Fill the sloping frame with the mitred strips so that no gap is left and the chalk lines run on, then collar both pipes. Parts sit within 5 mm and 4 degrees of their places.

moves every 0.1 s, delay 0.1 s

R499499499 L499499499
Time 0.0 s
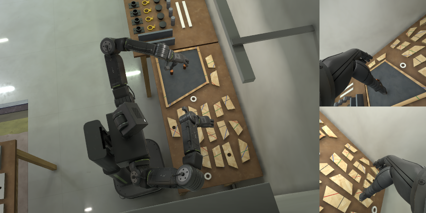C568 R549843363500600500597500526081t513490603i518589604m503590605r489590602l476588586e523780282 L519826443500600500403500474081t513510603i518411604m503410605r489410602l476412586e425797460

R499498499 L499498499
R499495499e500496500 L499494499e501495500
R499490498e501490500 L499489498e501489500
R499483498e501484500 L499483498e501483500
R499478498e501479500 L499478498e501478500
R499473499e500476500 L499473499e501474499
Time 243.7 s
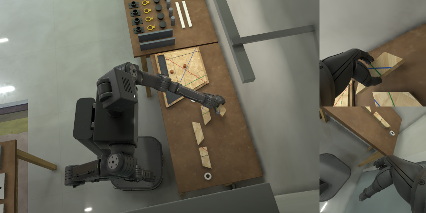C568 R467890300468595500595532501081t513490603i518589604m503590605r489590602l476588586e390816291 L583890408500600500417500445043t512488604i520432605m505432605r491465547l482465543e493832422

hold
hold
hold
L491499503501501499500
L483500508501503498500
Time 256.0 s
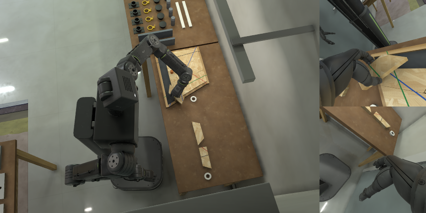C568 R467890301468595500595532501081t513490603i518589604m503590605r489590602l476588586e390816291 L515895432510599507575488565043t513489605i520433605m505433605r491465547l482464543e477804467

L477503514501534499500
L483508510501525500500
L489511506501516500500
L494511503500509500500
L497508501
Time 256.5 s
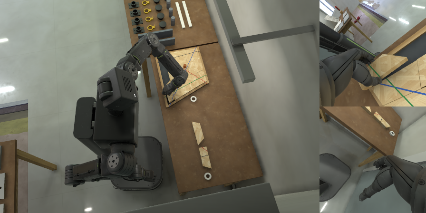C568 R467890301468595500595532501081t513490603i518589604m503590605r489590602l476588586e390816291 L506898438514599503596486523043t513489605i520433605m505433605r491465547l482464543e476803468

hold
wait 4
L500499499
L500499498
hold
hold
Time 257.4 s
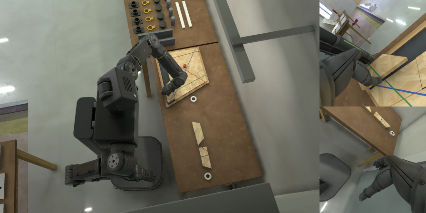C568 R467890301468595500595532501081t513490603i518589604m503590605r489590602l476588586e390816291 L505900438514599502597486520043t513489605i520433605m505433605r491465547l482464543e477804467

L500499499
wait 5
L500500499501500500500
L500501499502501500500
L500502498502502500500
L500504498
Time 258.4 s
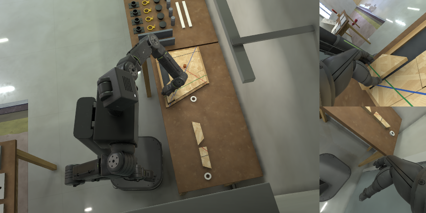C568 R467890301468595500595532501081t513490603i518589604m503590605r489590602l476588586e390816291 L505900438514599503597486519043t513489605i520433605m505433605r491465547l482464543e477804467

L500505499
L499506499
L499506499
L499506499
L500505500
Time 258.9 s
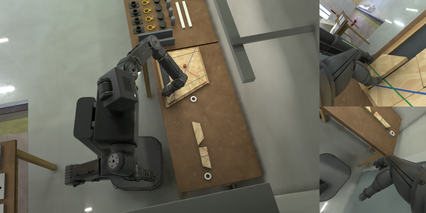C568 R467890301468595500595532501081t513490603i518589604m503590605r489590602l476588586e390816291 L505903438514599503597486518043t513489605i520433605m505433605r491465547l482464543e478806466

L500503499
L500501498
L500500496
hold
hold
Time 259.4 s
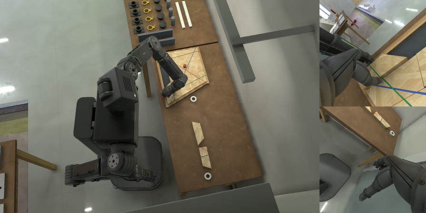C568 R467890301468595500595532501081t513490603i518589604m503590605r489590602l476588586e390816291 L506904437514599503597486518043t513489605i520433605m505433605r491465547l482464543e478807465

hold
L501499498t503472493i498515498m500514497r500499500
Lt501490499i499505500m500505499
Lt500501500i500499500m500499500r500501500
Lt500502500i500499500r500501500
Lt500502500i500499500m500499500
Lt500502500i500498500m500498500
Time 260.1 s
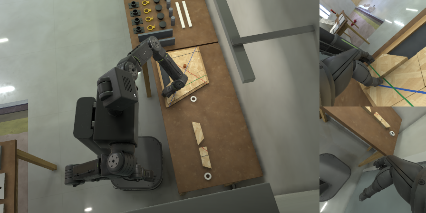C568 R467890301468595499595532501081t513490603i518589604m503590605r489590602l476588586e390816291 L506904437514599503597486518048t513491605i520431606m505431605r491465547l482464542e478807465

Lt500506500i500495500m500495500r500500501l500501501
Lt499507500i500494500m500493500r500500503l501502502
Lt499504500r500499505l500501503
Lt499501500m500495500r500501505l501502504
Lt500499500i500498500l500501505
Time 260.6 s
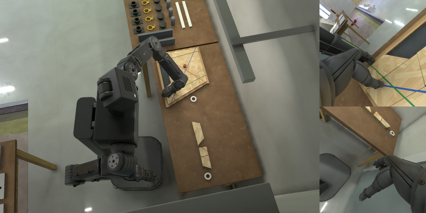C568 R467890301468595500595532501081t513490603i518589604m503590605r489590602l476588586e390816291 L506904437514599503597486518060t513497605i520425606m505425605r491465551l482466545e478807465

Li500499500r500500502
Lt500499500m500497500r500500502e508494500
L499500499i500501500e515488499
Lr500500502l501500501e521484498
Le522483497
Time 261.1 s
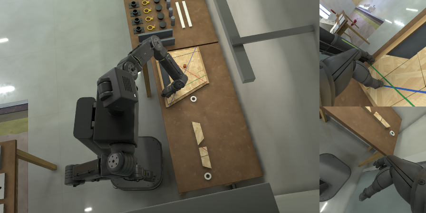C568 R467890301468595500595532501081t513490603i518589604m503590605r489590602l476588586e390816291 L506904437514599503597486518060t513496605i520424606m505423605r492466554l482467549e480805465

L500500499r500500501e523483496
Le524483494
Lm499499501e525483492
Lt500502500i500497500m499497501e525484490
L502495496500496500500m499496501
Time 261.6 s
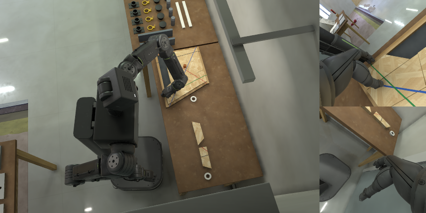C568 R467890301468595500595532501081t513490603i518589604m503590605r489590602l476588586e390816291 L506904437514599503597486518061t513496605i520424606m505422605r492466555l482467550e493796462

L505488489500491500500t500502500i500498500
L510485477500481501500m500499500e498499502
L516487465500472501500m501503500e501504498
L522493453499462502500e504509493
L526497446498456501500m500503500e510510488
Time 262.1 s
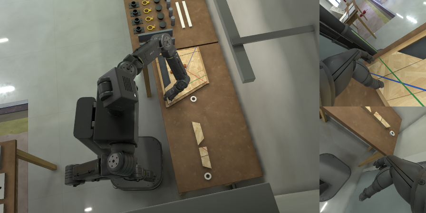C568 R467890301468595499595532501081t513490603i518589604m503590605r489590602l476588586e390816291 L510900429512599507590487541064t513498605i520422606m505421606r492466555l482467550e494794462

L528499441498453501500
L529499440498451501500
L529499439497450501500
L529499439497450500500e514507484
L528499440497450500500e519503480
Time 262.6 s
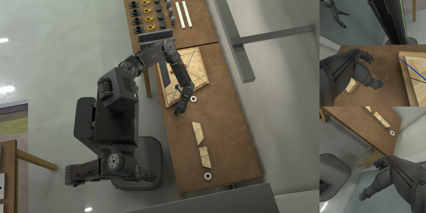C568 R468890301468595500595532501081t513490603i518589604m503590605r489590602l476588586e390816291 L522899404503599510541490591063t513498605i520422606m505423606r492466555l482467550e499799456

L528499440497451499500e531494470
L524500447497458499500
L516499460497470499500e539479459
L508498472497481500500e517494480
L506498481498486500500e494513501
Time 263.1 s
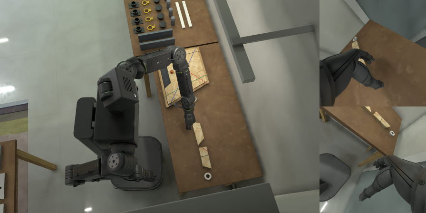C568 R468890301468595500595532501081t513490603i518589604m503590605r489590602l476588586e390816291 L533900382498600507481492598063t513498605i520422606m505423606r492466555l482467550e512796443

L507499485499486499500e480527512
L509499488500486499500
L509499487500486499500
L510500481500483499500
L516500467499473498500
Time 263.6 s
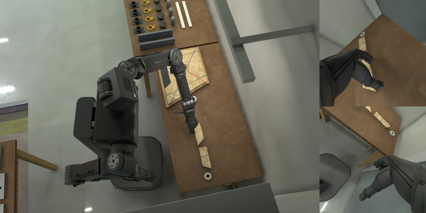C568 R467890301468595500595532501081t513490603i518589604m503590605r489590602l476588586e390816291 L537899374496600506459493591063t513498605i520422606m505423606r492466555l482467550e506806444

L522500453499462498500
L527499445498453497500e477558457
L529499442498450497500
L529499440499449496500
L528500440499450496500
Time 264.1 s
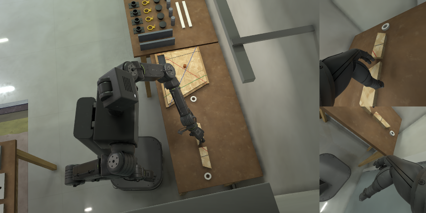C568 R467890301468595499595532501081t513490603i518589604m503590605r489590602l476588586e390816291 L547899354496600502416496554063t513498605i520422606m505423606r492466555l482467550e499824432

L525499443500454497500e495521413
L521500449500459497500e503504415
L516504459500467497500e508492426
L512507469500476497500e507486439
L508510481500485498500e505488456
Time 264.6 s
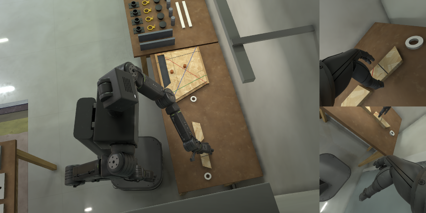C568 R467890300468595500595532501081t513490603i518589604m503590605r489590602l476588586e390816291 L558901333499600500400499494063t513498605i520422606m505423606r492466555l482467550e498832397

L504509490500492499500e502491471
L501506497e502496486
hold
hold
hold
